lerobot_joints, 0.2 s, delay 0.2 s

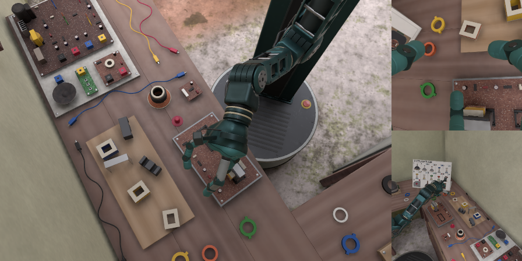R joints 27 -2 126 38 -51 127, 518 -142 187, 67 -21 -71, -73 -31 -61, 80, tips 0 -48 152, 42 24 152, -42 24 152. Torso joints 639. Base. Camera 652 -122 933, -30 -10 -95, -31 95 0
{"j1.pos": 26.7, "j2.pos": -2.3, "j3.pos": 126.1, "j4.pos": 38.1, "j5.pos": -50.6, "j6.pos": 127.1, "grip.pos": 54, "thumb_x.pos": 0.0, "thumb_y.pos": -48.3, "thumb_z.pos": 152.2, "index_x.pos": 41.5, "index_y.pos": 24.0, "index_z.pos": 152.3, "middle_x.pos": -41.6, "middle_y.pos": 24.0, "middle_z.pos": 152.0, "t1.pos": 639.1, "forward.pos": 0.0, "left.pos": 0.0, "turn_left.pos": 0.0}

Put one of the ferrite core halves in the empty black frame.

{"j1.pos": 34.5, "j2.pos": -0.6, "j3.pos": 121.6, "j4.pos": 51.7, "j5.pos": -60.3, "j6.pos": 105.4, "grip.pos": 54, "thumb_x.pos": 0.0, "thumb_y.pos": -49.1, "thumb_z.pos": 152.2, "index_x.pos": 41.7, "index_y.pos": 24.2, "index_z.pos": 152.1, "middle_x.pos": -41.8, "middle_y.pos": 24.3, "middle_z.pos": 152.1, "t1.pos": 639.0, "forward.pos": 0.2, "left.pos": 0.0, "turn_left.pos": 0.0}
